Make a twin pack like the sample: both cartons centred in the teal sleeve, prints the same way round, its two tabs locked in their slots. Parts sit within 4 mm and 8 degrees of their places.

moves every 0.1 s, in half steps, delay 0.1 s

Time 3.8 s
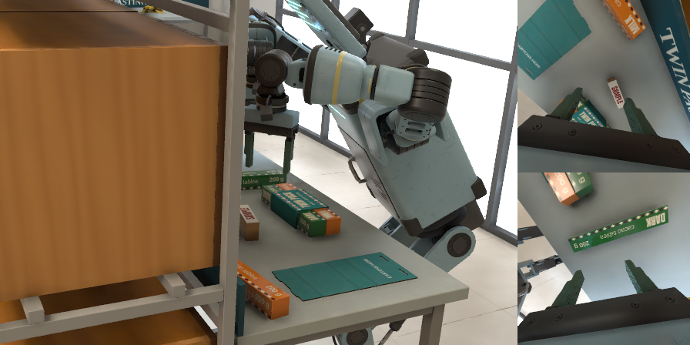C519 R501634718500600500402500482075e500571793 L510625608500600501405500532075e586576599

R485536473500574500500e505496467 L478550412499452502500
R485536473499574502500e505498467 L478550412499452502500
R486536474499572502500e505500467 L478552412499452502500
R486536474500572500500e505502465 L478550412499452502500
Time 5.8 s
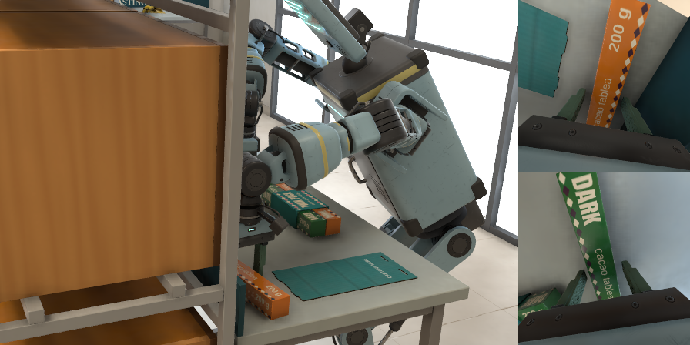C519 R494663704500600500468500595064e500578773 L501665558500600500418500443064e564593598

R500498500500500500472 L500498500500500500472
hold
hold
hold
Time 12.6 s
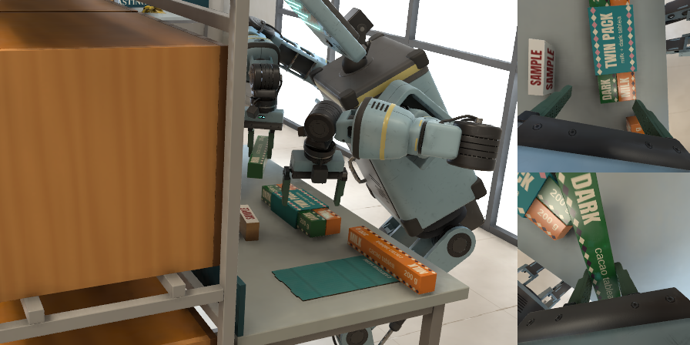C519 R506645707500600500400500509039e499576781 L534648631497595530600500510110e608605591

L439496558514514500500e381634494
L433494563514516500500e378600509
L427492571514518500500
L428492574516518501500e378556533
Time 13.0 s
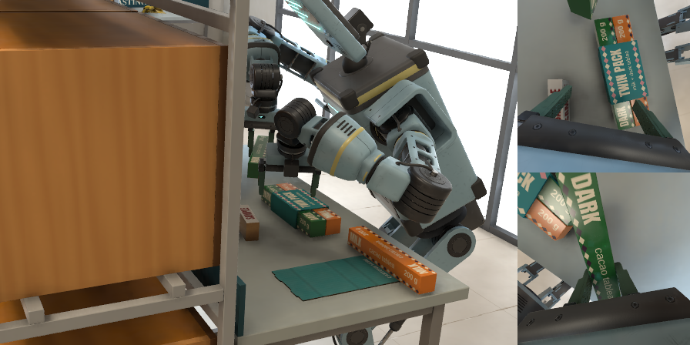C519 R506645707500600500400500509039e499576781 L521647642501592539600499500110e589625590

L437494564514516500500e408526529
L454496546510512500500e437508522
L475496526507506500500
L490500510
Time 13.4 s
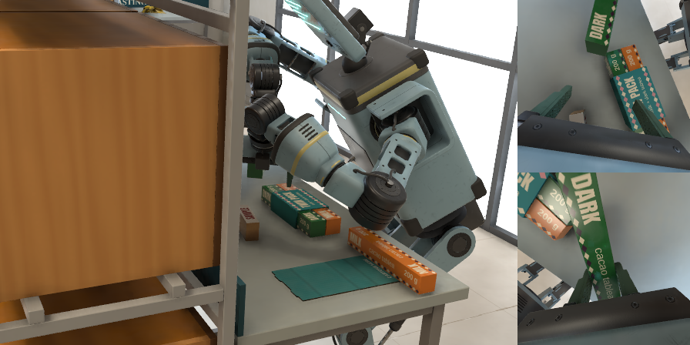C519 R506645707500600500400500509039e499576781 L509646654506588547599499489110e568632596

hold
hold
hold
B500502502
B501505505
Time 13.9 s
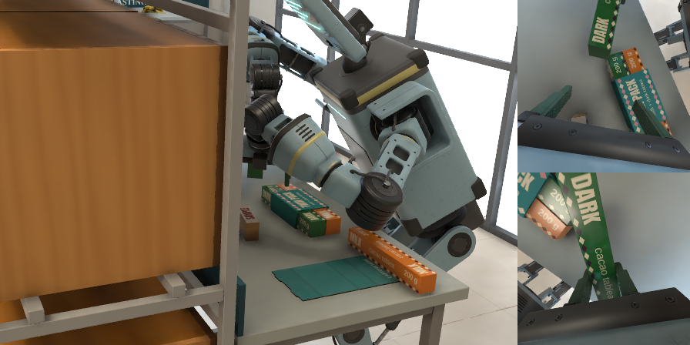C519 R506645707500600500400500509039e499576781 L509646655506588548599500489110e567633596

B501509509
B502513512
B502516516
B502520520
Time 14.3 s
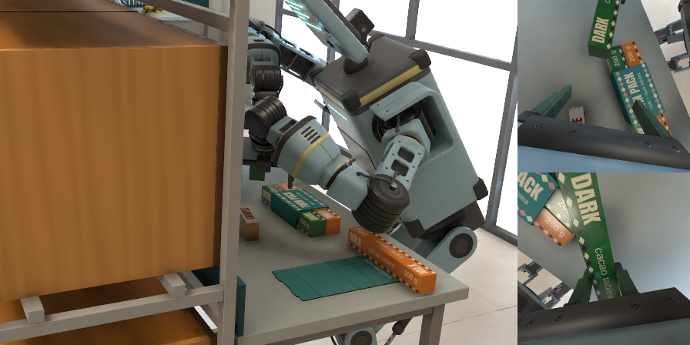C519 R508645700500600500400500506039e498576772 L511645648504588548600500492110e572633590

B502523523
B503527526
B504529529
B504532532
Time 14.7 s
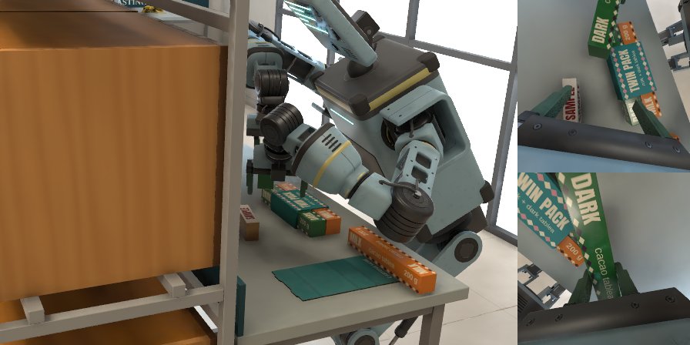C519 R511645685500600500400500500039e497576759 L518645633501588548600500498110e581633581

B503534534
B503536535
R503498499 B504537537
B504538538
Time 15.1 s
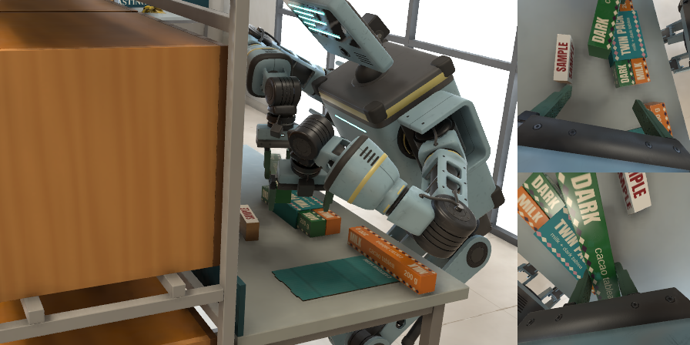C519 R520645659500600500401500489039e497576726 L532645608496588548600500510110e604633561

B504539538
B504539538
B504539539
B504538538
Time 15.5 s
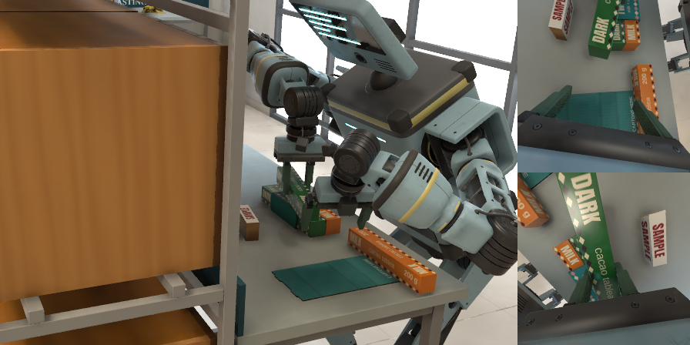C519 R531645633500600500403500477039e501576697 L550646584490588547598500521110e626633545

B504537537
B503535535
B503534533
B503532531
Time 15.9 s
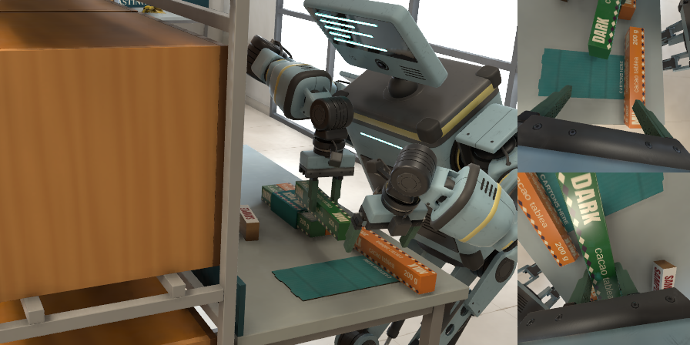C519 R543645612500600500405500468039e506576677 L566646565486588546595500530110e643633536

B503529529
B503526526
B503523523
B503519519
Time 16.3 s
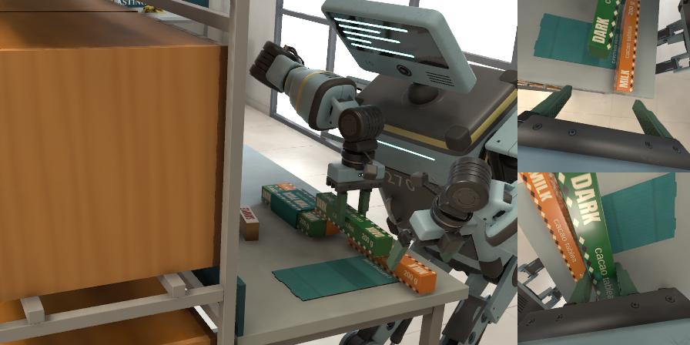C519 R557645593500600500409500459039e515576652 L585646549481588544592500539110e665633526

B502516516
B501512512
B501508509
B501504505
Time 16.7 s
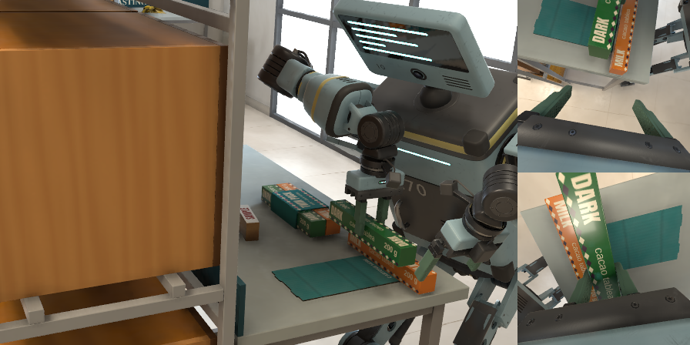C519 R563645585500600500411500455039e518576645 L593646542479588544590500543110e673633524

hold
hold
hold
hold
